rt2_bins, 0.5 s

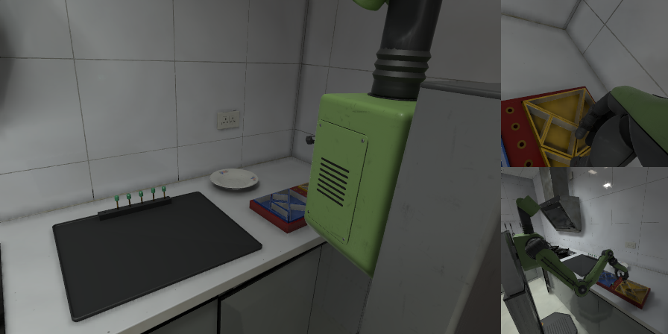R 555 -372 117, -5 -1 -100, 71 -71 -2, 22, tips 15 28 124, 24 65 126, 6 65 125, -10 40 66. Base. Camera -247 371 550, 83 -43 -36, -45 -89 6

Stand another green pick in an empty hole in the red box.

0 208 94 112 131 131 149 197 128 128 128 128 128 128 128 128 128 128 128 128 128 128 128
